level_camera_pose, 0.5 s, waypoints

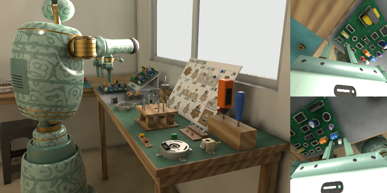R -247 295 1673, -1 100 0, 17 0 -99, 31. L -343 295 1861, -1 100 0, 73 1 -68, 41. Base. Camera 389, 0 24 97, 100 1 0
R438574668499600500517500401031 L414574715499600500573501432041 B500500500

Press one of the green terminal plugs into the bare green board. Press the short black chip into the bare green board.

R438574668499600499517499401031 B496489485
